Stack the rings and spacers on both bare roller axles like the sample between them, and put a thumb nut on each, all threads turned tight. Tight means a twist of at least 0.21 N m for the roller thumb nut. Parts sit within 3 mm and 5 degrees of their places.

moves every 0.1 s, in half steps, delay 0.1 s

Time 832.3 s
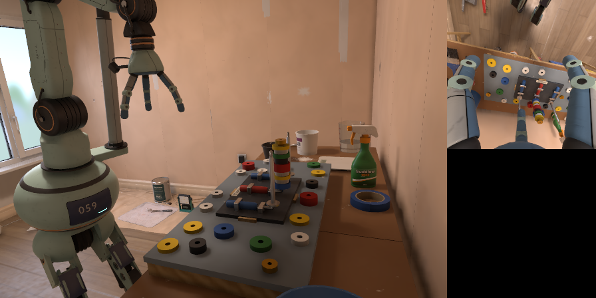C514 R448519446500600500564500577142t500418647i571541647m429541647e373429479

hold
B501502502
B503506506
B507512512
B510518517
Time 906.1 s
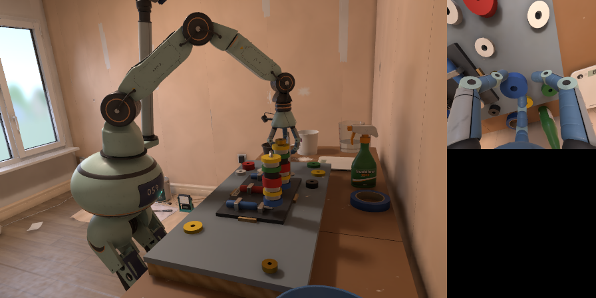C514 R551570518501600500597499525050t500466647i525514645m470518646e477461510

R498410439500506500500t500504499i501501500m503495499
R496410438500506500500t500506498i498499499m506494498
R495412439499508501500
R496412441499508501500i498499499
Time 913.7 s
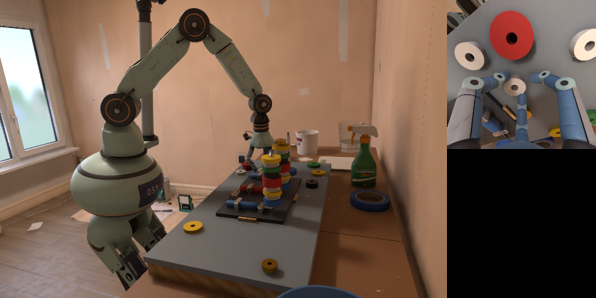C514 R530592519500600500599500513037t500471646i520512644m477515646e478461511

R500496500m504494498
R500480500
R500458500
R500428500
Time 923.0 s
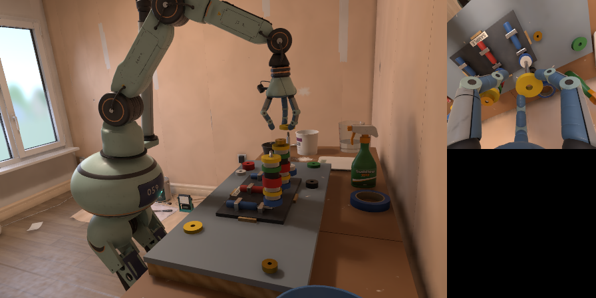C514 R542543481500600500599500513052t500467646i530517647m470516647e464449496

R503510500i489498497m510499498
R503524500
R501538501
R500548500i489498497m511499498
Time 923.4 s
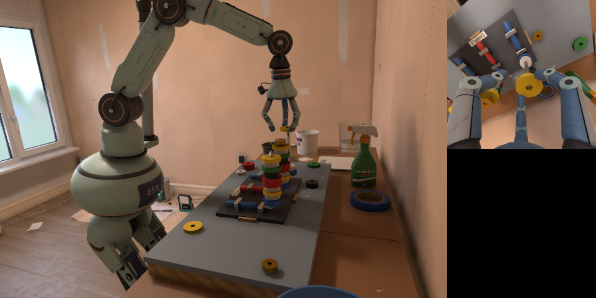C514 R543547481500600500599500513051t500467646i530516647m470516647e465450496

R497550500501502487500i488498497
R496552499504502470500m512499498
R493552499505500460500
R493556499506500456500
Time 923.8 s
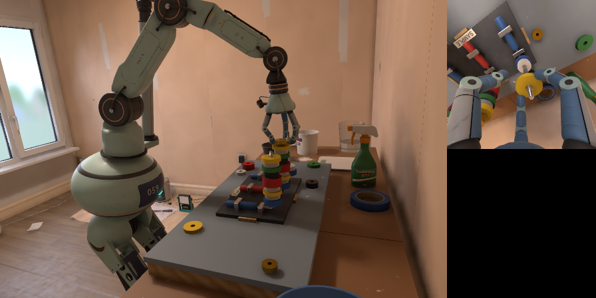C514 R543558481514599502598486513051t500467646i530516647m470516647e463448495

R496550499505500463500m513499497
R496536499502500472500i488497497
R497530500502500477500
R497530497502500480500
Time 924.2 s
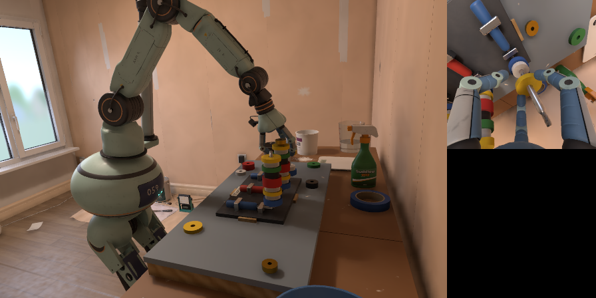C514 R543567482537593505592463512050t500467646i529516646m471516647e461448494

R497538497500500489500i488498497
R497544497t500495500i492501498m508501497
R499534499t500491500i496503498m502503497
R500516500i497504499m500503498
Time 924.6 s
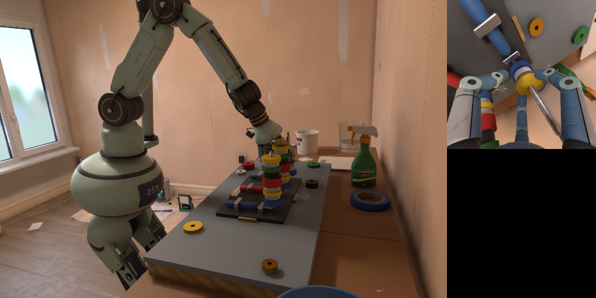C514 R542576481545589506588455512054t500464646i530518647m472519647e465451491

R500504500i498503499m499503499
Ri499502499m498502500
Ri500501499m497502500
Ri501501500m495500501
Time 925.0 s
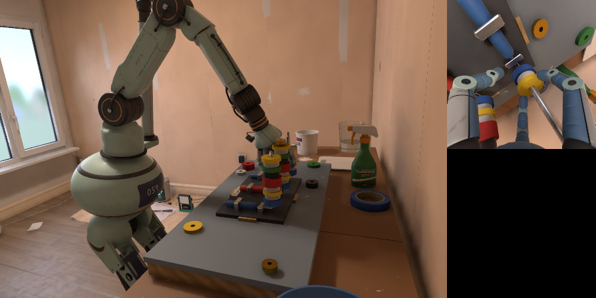C514 R542577481545589506588455512062t500458646i531521646m470522645e465451491

Rm494499501
Ri502500500
Ri503500500
hold
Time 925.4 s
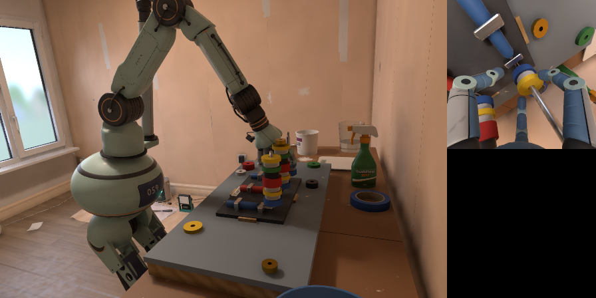C514 R542577481545589506588455512066t500458646i533522646m464521646e465451491

R494496500i503499500
R477486498500500503500
R460476501500500508500
R449468512499500513500
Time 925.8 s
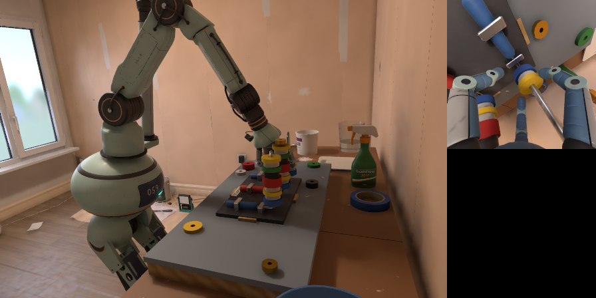C514 R539575481544590506589456512067t500458646i536521646m464521646e462448492

R452474535497500517500t500505500i496498501m504498500
R474492570498500520500
R496508596498500520500t500505500
R507516607499500518500t500501500m501499500
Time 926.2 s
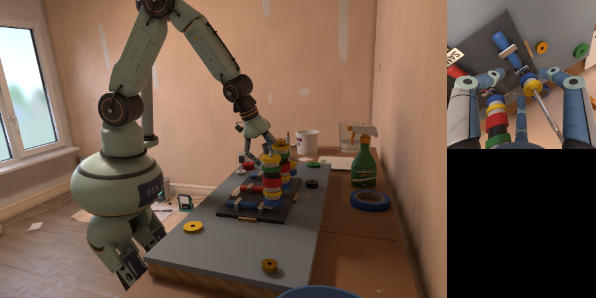C514 R531572492532595504594468513060t500462646i533519647m467519646e459445499

R509516612499500518500t500504499i494497498m506497499
R509516612499500518500t500501500i498499500m501500500
R507516610497500517500t500504499i495497499m504497499
R507518610497500517500t500500501i500500501m500499500
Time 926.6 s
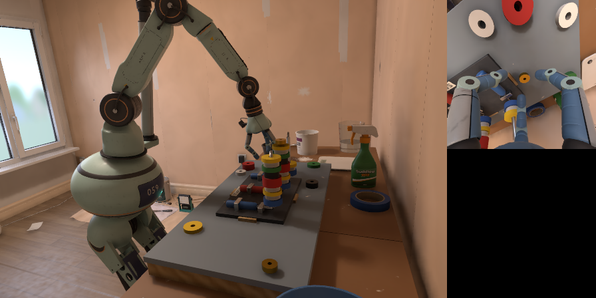C514 R533575515519598502597481513054t500465646i530517646m470518646e466449509

R507518610499500518500i501501501m500500501
R507520605499500518500m499501501
R507522590499500516500
R504524562500500511500
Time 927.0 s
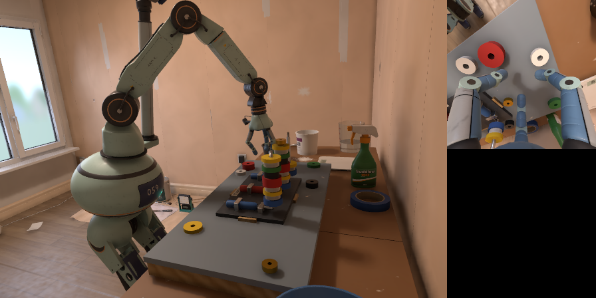C514 R534579538505600500599495513054t500465647i530518647m470517646e473457521

R503522534502500507500
R502512513501500504500
hold
hold
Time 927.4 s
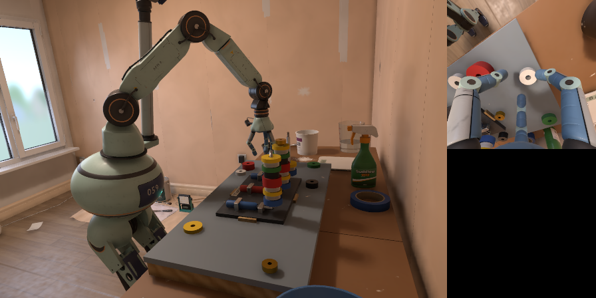C514 R534583545500600500599500513054t500465647i530518647m470517646e476461524

hold
hold
R501522499
R504544499
R504544499
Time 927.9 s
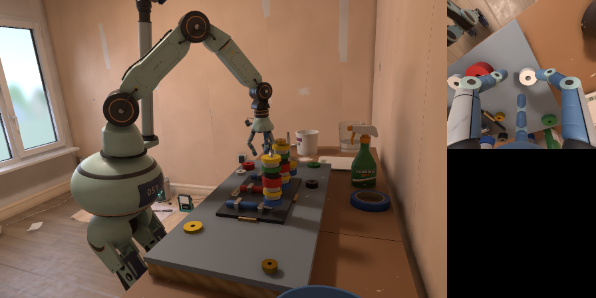C514 R534586545500600500599500513054t500465647i530518647m470517646e478463524

R503532500t500506500i495497500m504498500
R499518501
R500508500t500506500i495497500m504498500
Rt500504500i496498500m504498500
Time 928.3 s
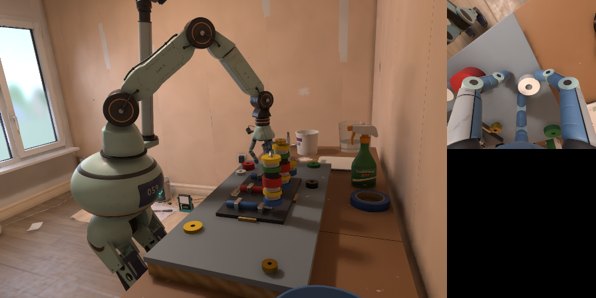C514 R535592545500600500599500513045t500470647i526515647m473516646e480466525

Rt500503499i497498499m502498499
Rt500505498i493496497m506496498
Rt500500499i498499499m503498500
Rt500499501m504499501
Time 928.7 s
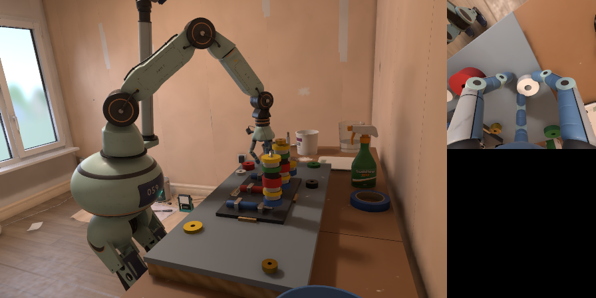C514 R535592545500600500599500513039t500475646i524513646m474514646e480466525

Rt500498501
Ri498500500
R499486499i497500500m504500499
R500466494m505500499
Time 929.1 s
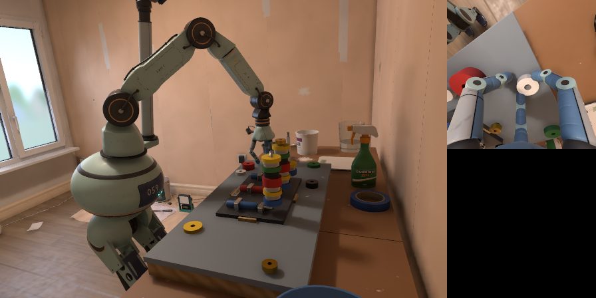C514 R535592545500600500599500513040t500473647i525513647m475513648e480465524

R504446476i496500499
R506430450i495500499m505500498
R510424429
R513428418i494500499
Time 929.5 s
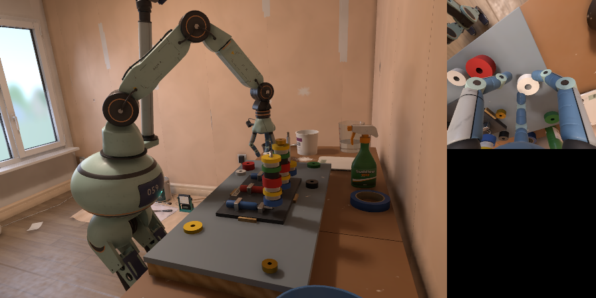C514 R536579538500600500599500513039t500473647i525514647m476513647e474457518

R514432413
R513432412
R514430411i493499498
R513432412m506500498
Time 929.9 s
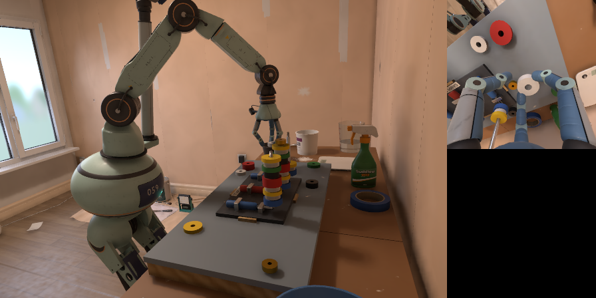C514 R538564518500600500599500513040t500473647i525514647m476514647e468451509

R513432412i493498498
R513434412
R513432412i493498498m506499498
R513432412i492498498
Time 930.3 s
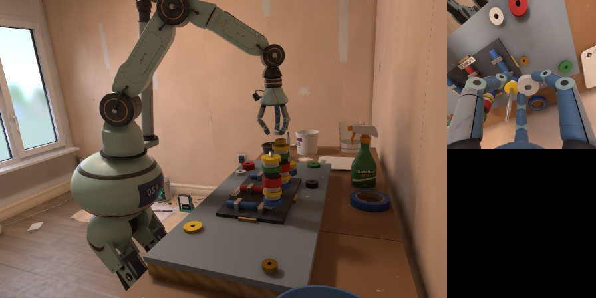C514 R541551502500600500599500513039t500473647i525514647m476514647e464448503

R511448419m507499498
R509470431
R506500456i492499497
R505524480m508499498
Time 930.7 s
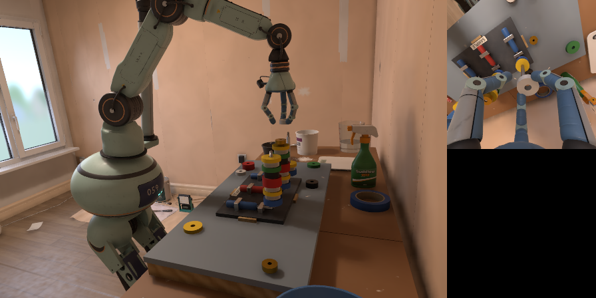C514 R543539483500600500599500513039t500473647i524513647m475514647e463448497

R503526494
hold
Rm509498498
R499500501i492499498
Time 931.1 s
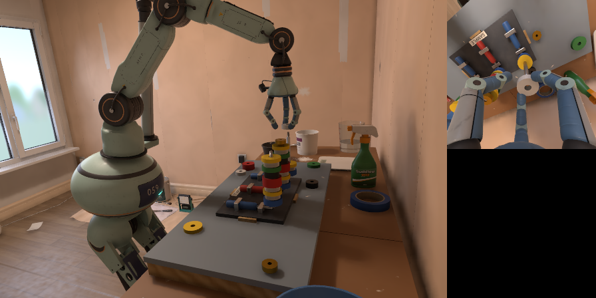C514 R543543481500600500599500513039t500473647i524513646m475514647e464450496

hold
R500508500i491499498
R500520500m509498498
R500534500
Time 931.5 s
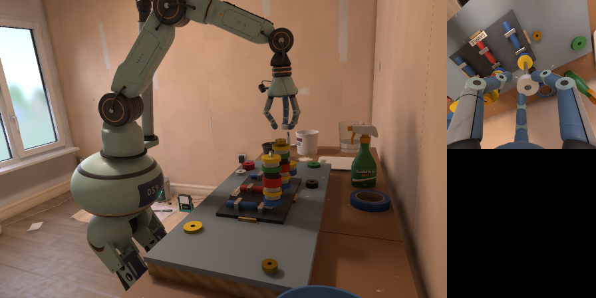C514 R543544482500600500599500513039t500473647i524513647m476514647e465450496

R500546500m510498497
R500552500501500490500
R497552500504500476500i490499497
R493552499505500463500
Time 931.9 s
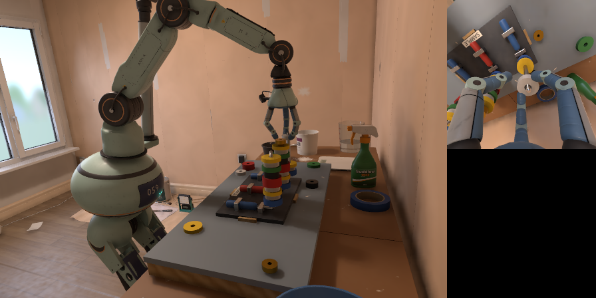C514 R544555482505600501599495513039t500473647i524513647m476513647e465450495

R492556500506500456500
R494550500505500460500m511499497
R496538499504502470500
R496530499504502476500m512498496
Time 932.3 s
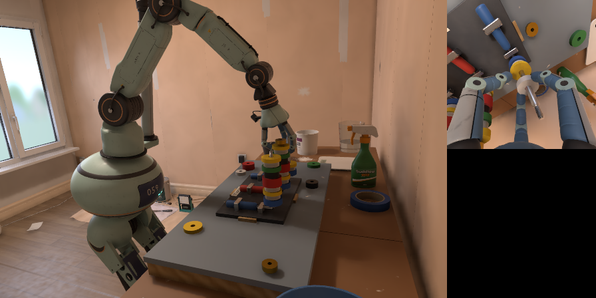C514 R543566482533594505593467512039t500473647i523514647m475513647e461448494

R496528499502500477500i490498497
R496530496500500486500m512498496
R497528497t500497500i492499497m510499496
R499522499t500490500i498503497m502503497
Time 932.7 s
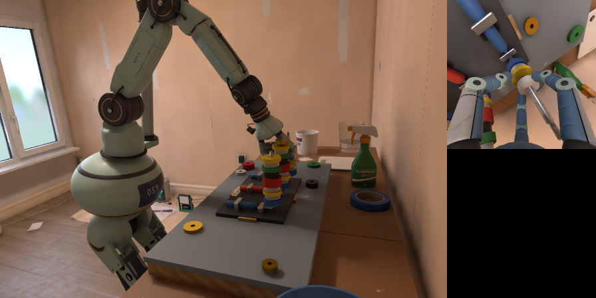C514 R543572481545589506588455512040t500473647i525515647m477515647e463449492

R500512500i499503497m500503497
R500504500i500502497m498503498
Rm497502500
Ri501501500m497501501
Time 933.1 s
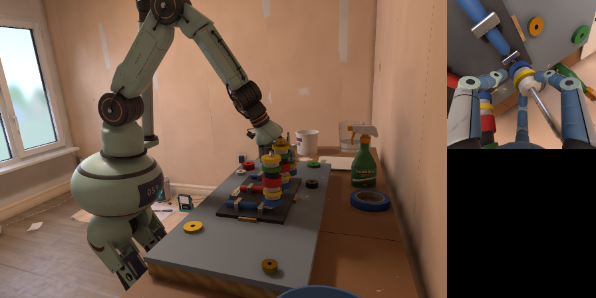C514 R543574481545589506588454512050t500464647i527518645m475518644e464450492

Ri502501501m495500502
Ri502501501m495500502
Ri503500501m496500501
R496498501t500498500i505501501m496501500
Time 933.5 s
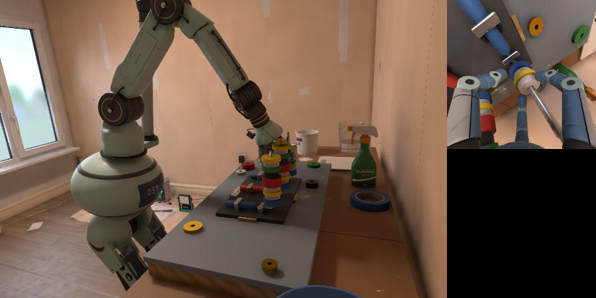C514 R543574481545589506588454512054t500464647i528519645m471518646e464450492

R482490499m497501500
R463480501
R449476518500500506500i501500501
R445482539499500513500
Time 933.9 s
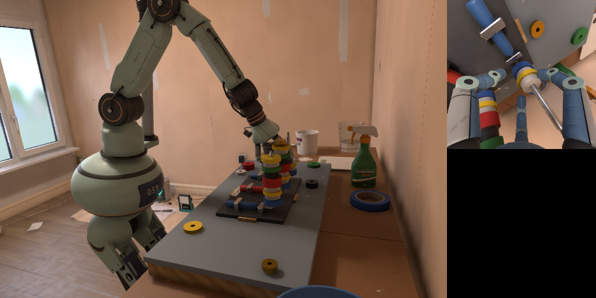C514 R538571482545589506588455511060t500462647i533520646m467519646e458446493

R457496564497500517500
R467508583498500520500
R470516594498500523500
R471516599498500525500
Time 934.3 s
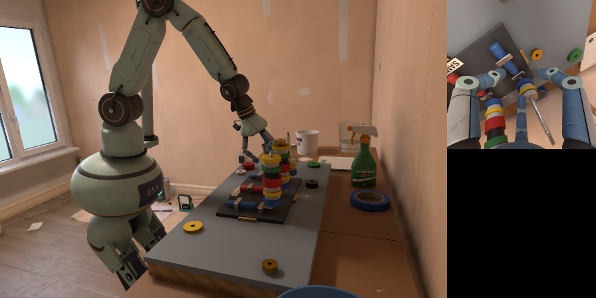C514 R528571497533594504594467512061t500462647i533519647m467519646e456443501

R469516601498500525500
R469516601498500525500
R471518599498500525500
R472520592498500525500
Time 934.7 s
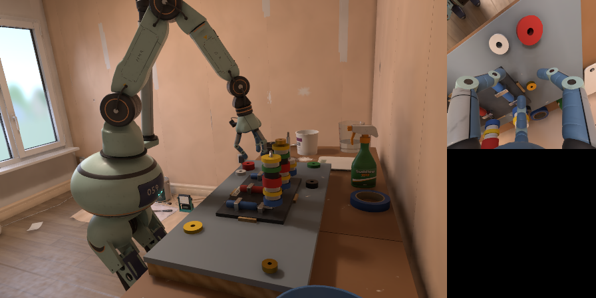C514 R522574516517599502598483513061t500462647i533519647m467519646e459444508

R479524571499500521500
R487524543500500514500
R493516518500500508500
R499506504
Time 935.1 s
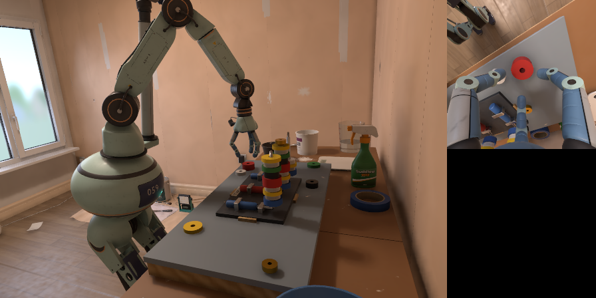C514 R516580532501600499599499513061t500462647i533519647m467519646e465449516

hold
hold
R501524501
R501546501
